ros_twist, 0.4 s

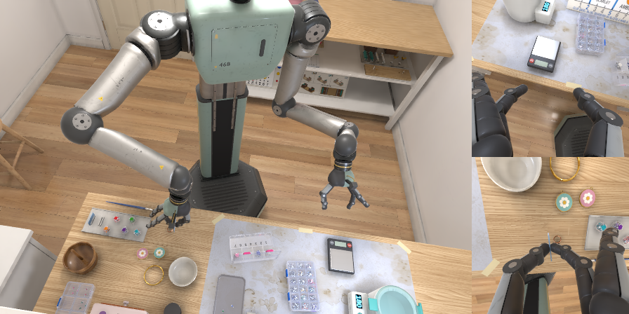R 443 -293 90, 14 -19 -97, -28 -95 14, 0, tips 0 -9 145, 23 89 140, 0 6 147, -23 87 141. L 521 299 148, 59 -11 -80, -17 -98 1, 75, tips 0 48 145, 23 -102 130, 0 -45 146, -23 -102 130. Base. Camera 910 -250 1159, -54 19 -82, 23 97 7

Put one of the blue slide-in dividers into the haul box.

right_twist: {linear: {x: 0.084, y: 0.227, z: 0.008}, angular: {x: 0.04, y: 0.04, z: 0.11}}
right_gripper: {position: 0.000}
right_thumb: {thumb_x: 0.000, thumb_y: 0.000, thumb_z: 0.000}
right_index: {index_x: 0.000, index_y: 0.000, index_z: 0.000}
right_middle: {middle_x: 0.000, middle_y: 0.000, middle_z: 0.000}
right_ring: {ring_x: 0.000, ring_y: 0.000, ring_z: 0.000}
left_twist: {linear: {x: 0.000, y: 0.001, z: -0.001}, angular: {x: 0.00, y: 0.00, z: 0.00}}
left_gripper: {position: 0.075}
left_thumb: {thumb_x: 0.000, thumb_y: 0.000, thumb_z: 0.000}
left_index: {index_x: 0.000, index_y: 0.000, index_z: 0.000}
left_middle: {middle_x: 0.000, middle_y: 0.000, middle_z: 0.000}
left_ring: {ring_x: 0.000, ring_y: 0.000, ring_z: 0.000}
cmd_vel: {linear: {x: 0.000, y: 0.000}, angular: {z: 0.000}}
